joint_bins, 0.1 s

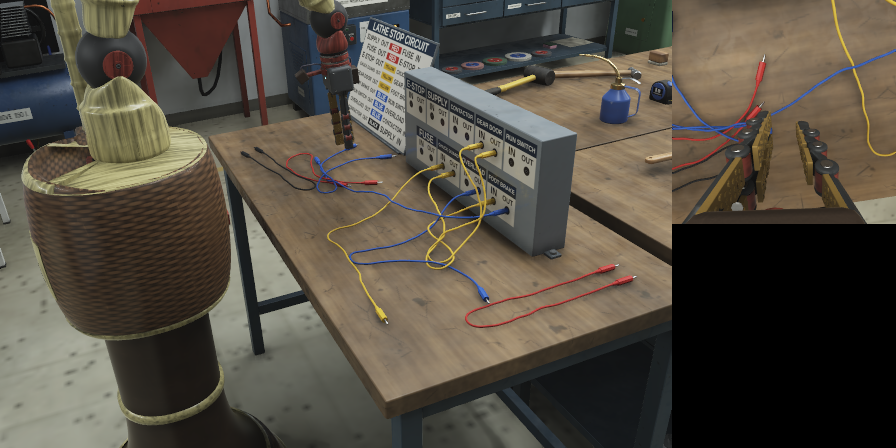R joints -5 11 34 106 -4 24 17, 520 40 152, 8 -2 -100, -14 -99 1, 26. Torso joints 353. Base. Camera -33 -1325 716, 31 82 -47, 92 -38 -7

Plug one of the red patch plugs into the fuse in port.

120 131 127 125 129 131 137 50 128 128 128 128
